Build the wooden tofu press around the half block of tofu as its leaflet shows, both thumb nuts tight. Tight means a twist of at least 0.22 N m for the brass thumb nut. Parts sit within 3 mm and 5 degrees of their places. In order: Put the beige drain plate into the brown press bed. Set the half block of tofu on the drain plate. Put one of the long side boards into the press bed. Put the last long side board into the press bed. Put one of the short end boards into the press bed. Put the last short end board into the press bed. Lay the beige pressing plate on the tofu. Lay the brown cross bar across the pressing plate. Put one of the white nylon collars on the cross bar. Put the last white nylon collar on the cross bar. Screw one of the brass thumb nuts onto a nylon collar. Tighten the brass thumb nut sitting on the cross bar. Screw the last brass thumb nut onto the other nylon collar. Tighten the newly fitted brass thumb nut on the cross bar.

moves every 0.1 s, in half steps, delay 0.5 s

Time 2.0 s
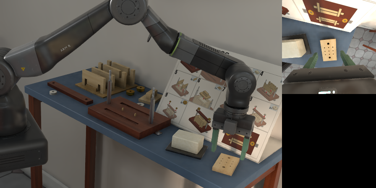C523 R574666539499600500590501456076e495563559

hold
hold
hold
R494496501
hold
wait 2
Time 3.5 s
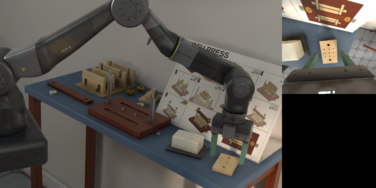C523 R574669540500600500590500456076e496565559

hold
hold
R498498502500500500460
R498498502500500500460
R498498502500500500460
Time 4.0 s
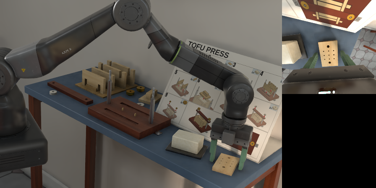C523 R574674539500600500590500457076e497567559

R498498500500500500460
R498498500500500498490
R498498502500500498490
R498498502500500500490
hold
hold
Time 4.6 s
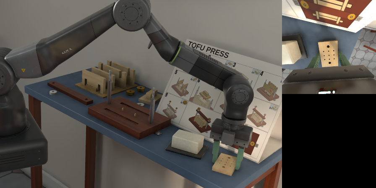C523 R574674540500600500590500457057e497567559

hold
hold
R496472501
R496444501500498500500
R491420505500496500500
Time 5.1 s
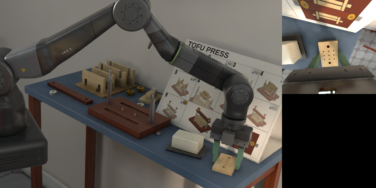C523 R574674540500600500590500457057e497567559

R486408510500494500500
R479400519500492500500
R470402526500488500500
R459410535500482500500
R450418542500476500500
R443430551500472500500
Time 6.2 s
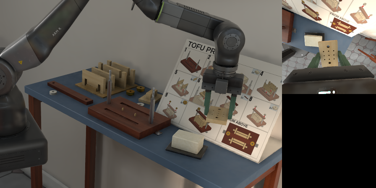C523 R563637549501600500597499475057e480544564

R427490565500464502500
R427496565502466500500
R427498565502466500500
R425498564500466500500
R425498564500466500500
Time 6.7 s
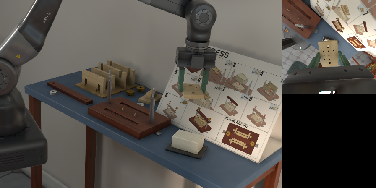C523 R544627567500600500600500507057e462530571

R427498565500464500500
R427500565500464500500
R427504563502466500500
R431522559502468502500
R438546554500470502500
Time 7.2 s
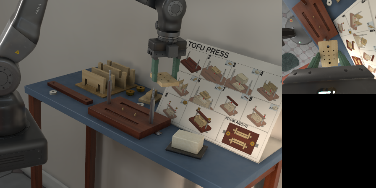C523 R524627585500600500592500540057e446522576

R454572540500478500500
R473588522502488500500
R489594509
R496588501
R498568500
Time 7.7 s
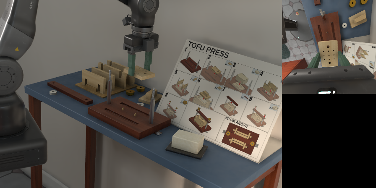C523 R505630603500600500574500568057e434518580

R498546498
R498528498
R498520498
R498512500
R498506500
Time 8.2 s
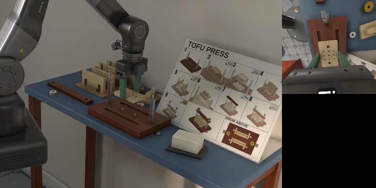C523 R500654607499600500568500573057e443523589

hold
hold
hold
hold
hold
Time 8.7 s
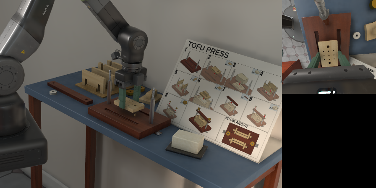C523 R500661607500600500568500573057e449527593

R500500498
hold
hold
R498498498
hold
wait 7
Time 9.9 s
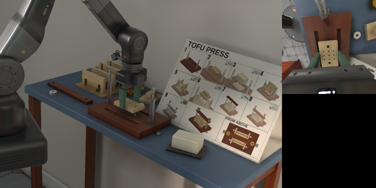C523 R500662607500600500568500573057e449527593

R498512500
R500524500
R500526500
R498522498
R498512498
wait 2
R498498500500498500513
hold
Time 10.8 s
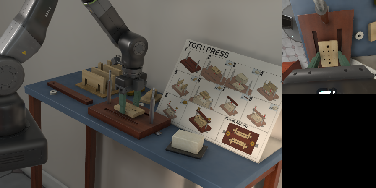C523 R500666607500600500568500573057e452529595

hold
hold
hold
hold
R498476498
R503450492500498500500
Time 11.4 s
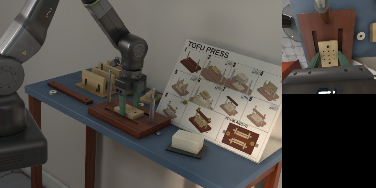C523 R500667607500600500567500574057e453530596

R519436476500496500500
R540438459500492500500
R558458443500490500500
R568478433500488500500
R570492429500488500500
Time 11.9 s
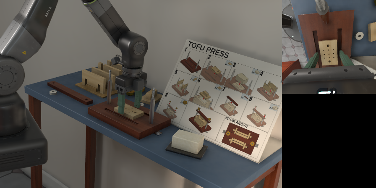C523 R500664607500600500567500574070e452529595

R570498429500488498500
R570500429498488498500
R572500429498488500500
R572502429500488500500
R570504429500488498500
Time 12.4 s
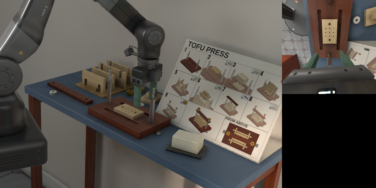C523 R515652593499600501560500580070e451526585

R566508432498488498500
R559512441498488498500
R542518457
R524520475500496500500
R507520491
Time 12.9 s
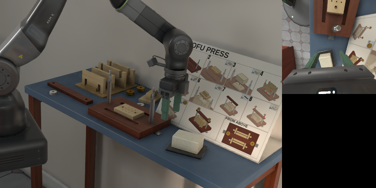C523 R535653573499600501551500586070e464532576

R500518498
R498512500
R498504500
R498500502
hold
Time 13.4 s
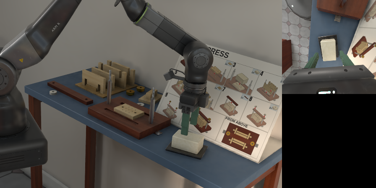C523 R547658561499600500544500590070e475540570

hold
hold
hold
hold
R496498501
hold
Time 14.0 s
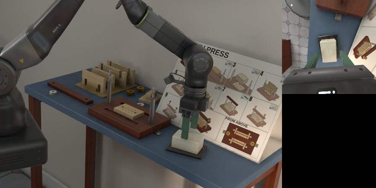C523 R547660561500600500544500590070e477542570

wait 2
R498514502
R496532501
R496540499
R496538499500500500497
R498528500
R498518502
R498508502
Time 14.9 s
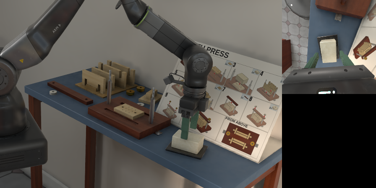C523 R547662561500600500544500590070e478542570

R496502499500500498497
hold
R498498500498500500497
hold
R498498502500500500497
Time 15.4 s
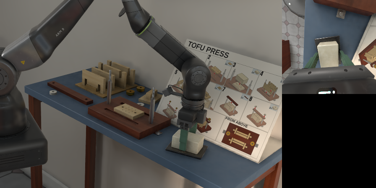C523 R547671561500600500544500590067e482547571

hold
R498498500500500500497
R498498502
R498498502500500500497
hold
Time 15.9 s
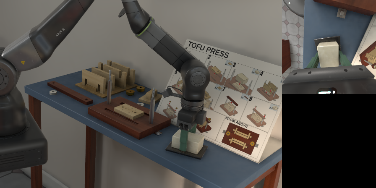C523 R547671561500600500544500590061e482547571

hold
R498498500500500500497
hold
hold
R498498500500500498497
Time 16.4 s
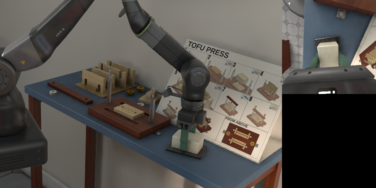C523 R547671561500600500544500590055e482547571

hold
hold
R498498502500500500497
hold
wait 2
R498498500500500500497
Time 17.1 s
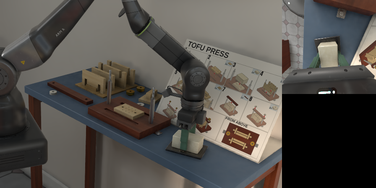C523 R547671561500600500544500590050e482547571

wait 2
R496472501
R496442501
R493414505
R488400511500502500497
R481394520500504500500
R472398526500504500500
R461406537500506500500
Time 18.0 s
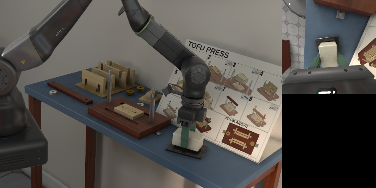C523 R547667561500600500544500590048e481546571

R449418548500508500500
R440434558500510500500
R430452567500512500500
R425472573500514502500
R423486574500514502500
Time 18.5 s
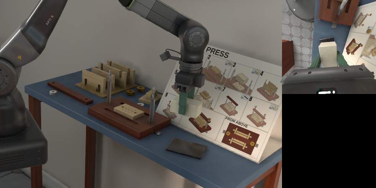C523 R542641566500600500546500589047e466533571

R421494576500514500500
R421498574500514500500
R423510572502512500500
R428526569502512500500
R442554557500510500500
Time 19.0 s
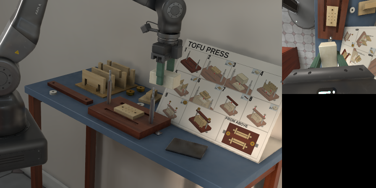C523 R524627584500600500556500583047e446522576

R458578541500508500500
R477592521
R491592505
R498572500
R498548498
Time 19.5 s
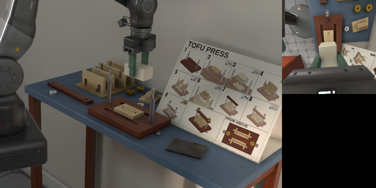C523 R504632604501600500566500575047e433518580

R498530498
R498520498
R498512500
R498504500
hold
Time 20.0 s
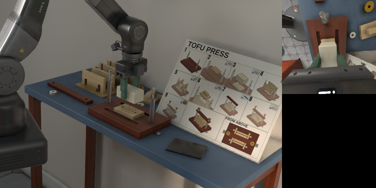C523 R500654608500600499568500573047e443523590

R498498498
hold
hold
hold
hold
hold
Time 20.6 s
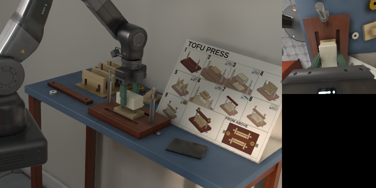C523 R500659608501600500568500574047e447526592

R498498498
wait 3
R498508498
R498516498
R498518498
R498514498
hold
hold
R498498500
hold
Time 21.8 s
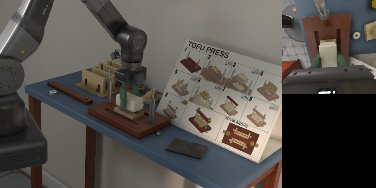C523 R500661607501600500568500574047e448527593

hold
hold
R498498498500500500519
hold
hold
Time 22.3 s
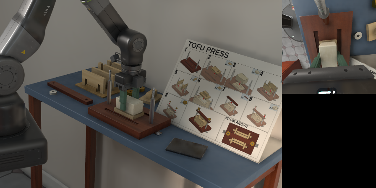C523 R500663607500600500568500574047e450528594

hold
hold
hold
hold
hold
R498474500
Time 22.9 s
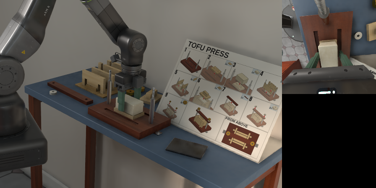C523 R500663607500600500568500574066e450528594

R498446500
R495422505
R494410515500500500464
R491408535
R485418552
R480436572
R478454586
R477470596
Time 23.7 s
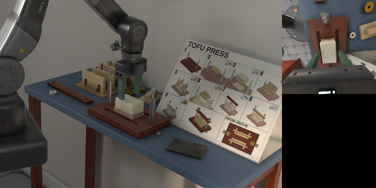C523 R500650608501600500568500574066e443523590

R475482597
R474490599
R474496599
R474502599
R475506597
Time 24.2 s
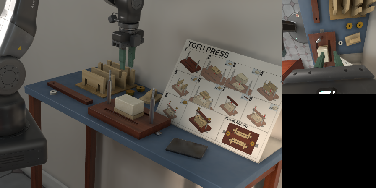C523 R495632627501600499568500574030e431519588

R475510597
R475516595
R475526593
R476538588
R480554570
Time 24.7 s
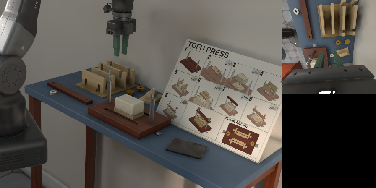C523 R488631655501600499568500573030e430523601

R487564551
R492558527
R497544510
R498528500502502500500
R498520498
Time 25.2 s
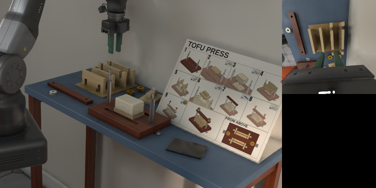C523 R482639681501600499568500574030e432532618

R501512496502500500500
R501504496
R499500496
hold
hold
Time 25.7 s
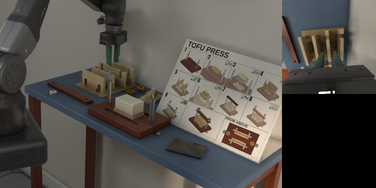C523 R481652687500600499568500573030e434539628

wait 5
R501498496
hold
hold
hold
R498508498
R499520496
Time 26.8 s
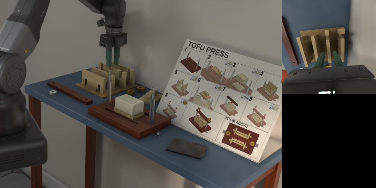C523 R481653687500600500568500573030e434540628

R501522496
R500516498
R498506498
R498500498
hold
R500498498500500500470
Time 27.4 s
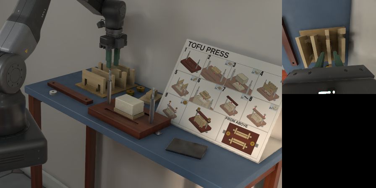C523 R481656687500600500568500573030e435541629

hold
hold
hold
hold
hold
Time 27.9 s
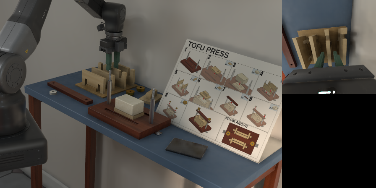C523 R481658687500600500568500573030e435542630

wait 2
R498474498
R498448498
R499424494
R502408488
R503400478
R504402468
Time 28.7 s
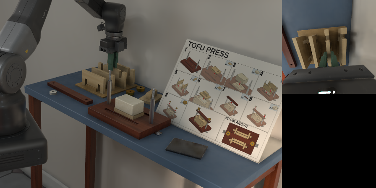C523 R481658687500600500568500573011e435542630

R506408454
R508414441
R510426425
R512440415
R513456407
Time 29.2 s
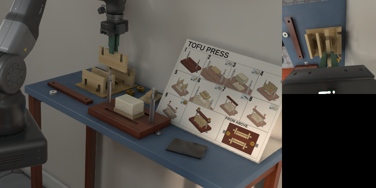C523 R481637685500600500568500573011e431533620

R514468401
R516478397
R516488395
R514494395
R514498397
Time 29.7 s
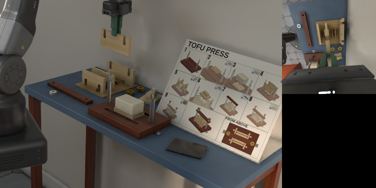C523 R484616667500600500568500573011e427522603

R516498397
R516500397
R514504397
R514512399
R514534409
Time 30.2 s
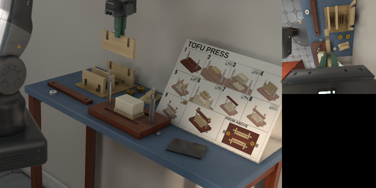C523 R488611639500600500568500573011e422516585

R512558425
R509582453
R503596478500500498500
R501598492
R498590498
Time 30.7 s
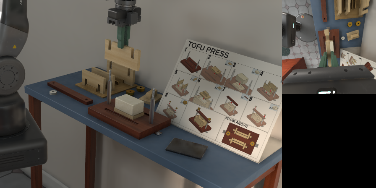C523 R492612611500600501568500573011e417514574

R498568500
R498546500
R498530500
R498520500
R498512500
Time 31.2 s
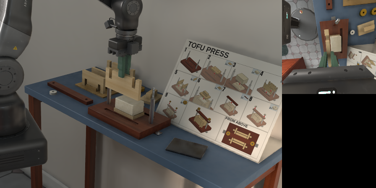C523 R494634600500600501568499573011e427516577

R500506500
hold
hold
R498498498
hold
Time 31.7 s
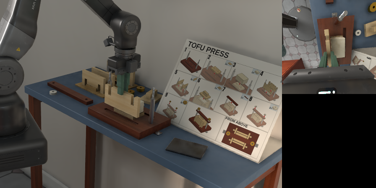C523 R494648600501600501568499573011e435519583

hold
hold
R498500502
hold
hold
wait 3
